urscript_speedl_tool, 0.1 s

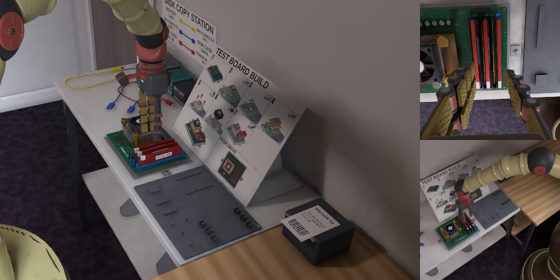R -125 715 1130, -1 100 -1, 51 -1 -86, 42. Camera 830, 2 55 83, 100 -4 0

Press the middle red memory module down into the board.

speedl(in_tool([0.038, -0.019, 0.120, 0.00, 0.00, 0.00]), a=5)
rq_move(251)
